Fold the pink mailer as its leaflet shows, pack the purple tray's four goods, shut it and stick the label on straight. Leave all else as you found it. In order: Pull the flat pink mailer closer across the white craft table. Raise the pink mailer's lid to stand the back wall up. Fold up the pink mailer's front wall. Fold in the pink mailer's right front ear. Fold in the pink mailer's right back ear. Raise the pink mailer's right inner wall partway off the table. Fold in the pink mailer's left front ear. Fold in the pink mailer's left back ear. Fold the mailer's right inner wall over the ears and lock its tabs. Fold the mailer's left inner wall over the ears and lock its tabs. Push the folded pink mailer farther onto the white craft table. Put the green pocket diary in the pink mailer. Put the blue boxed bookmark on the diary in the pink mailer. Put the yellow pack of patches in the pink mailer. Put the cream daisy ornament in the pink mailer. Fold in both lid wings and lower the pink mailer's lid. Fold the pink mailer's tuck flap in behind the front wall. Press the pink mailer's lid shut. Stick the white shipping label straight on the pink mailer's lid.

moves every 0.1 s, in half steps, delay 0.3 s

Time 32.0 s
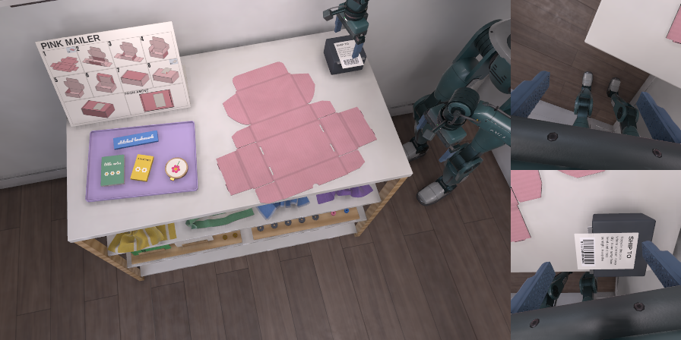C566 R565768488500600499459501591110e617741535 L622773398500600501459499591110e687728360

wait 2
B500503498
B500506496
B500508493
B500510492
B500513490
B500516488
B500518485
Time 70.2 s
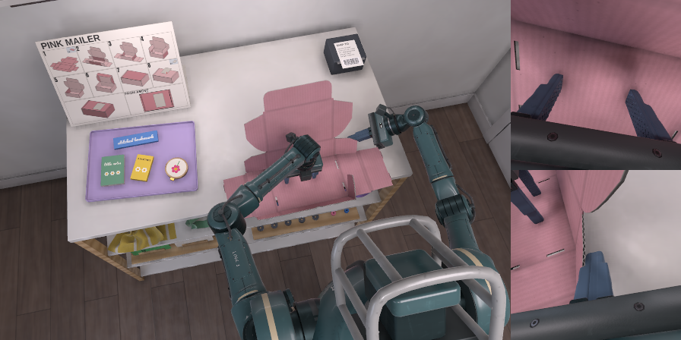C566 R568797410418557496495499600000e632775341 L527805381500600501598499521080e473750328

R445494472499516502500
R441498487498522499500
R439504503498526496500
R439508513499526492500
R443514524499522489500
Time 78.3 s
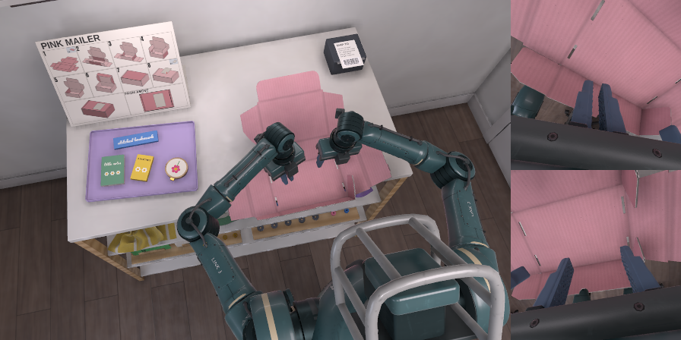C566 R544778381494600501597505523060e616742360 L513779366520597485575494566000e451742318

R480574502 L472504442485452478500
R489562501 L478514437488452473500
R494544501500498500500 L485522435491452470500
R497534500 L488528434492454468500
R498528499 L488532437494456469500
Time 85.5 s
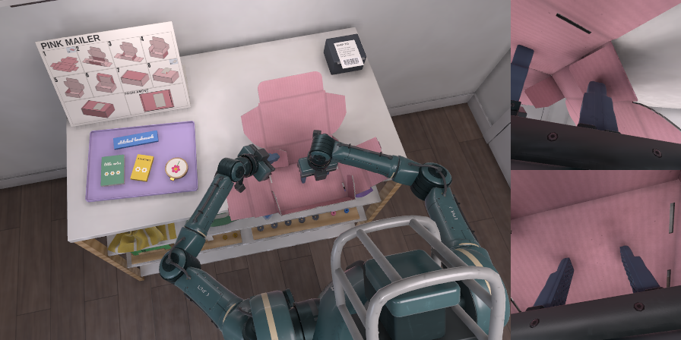C566 R538806382499600500597501523060e608753357 L510796398559563550436500576000e446761303

L503492444498524503500e476486479
L506490444498526503500
L508484448495528503500
L509476456495528506500
L512468466495528509500
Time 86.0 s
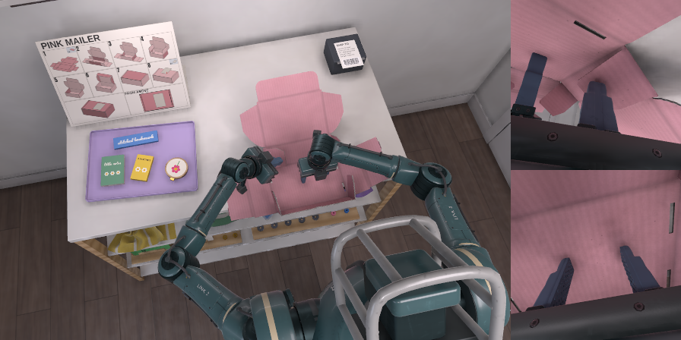C566 R538806382499600500597501523060e608753357 L511795390563566542445499584000e441759299

L511464473495528509500
L510474485496520505500
L502492497
hold
hold
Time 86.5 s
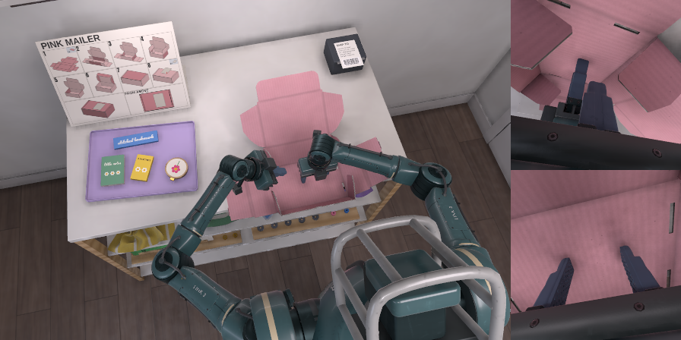C566 R538806382499600500597501523060e608753357 L514787379566571523468499595000e440755301

hold
hold
hold
L500504503
hold
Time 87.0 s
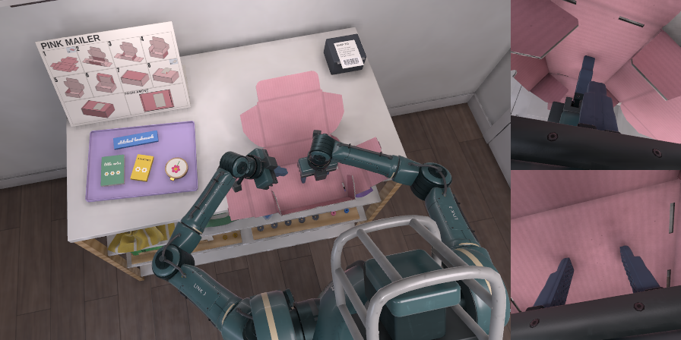C566 R538806382499600500597501523060e608753357 L514786379567571522469500595000e441755302

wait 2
L495500509497500490540
L490496515496500479540
L490494520495500473540
L491492518497500472540
L491492518495500473540
L489494517495498473540
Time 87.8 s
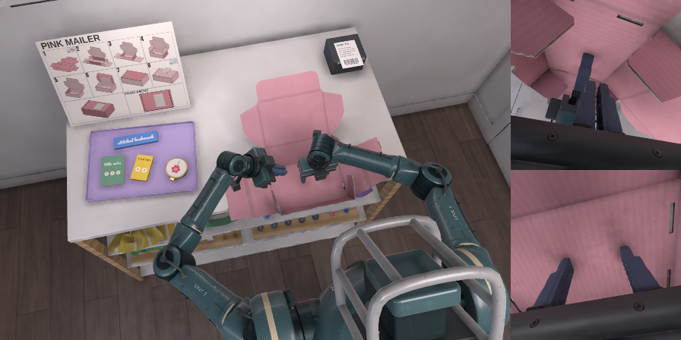C566 R537806382499600500597501523060e608753357 L513785381573565520470505595013e442757301

L491492518495498473540
L491492518497500475540
L490492520498500473540
L488494519495500473540
L488492519495500473538
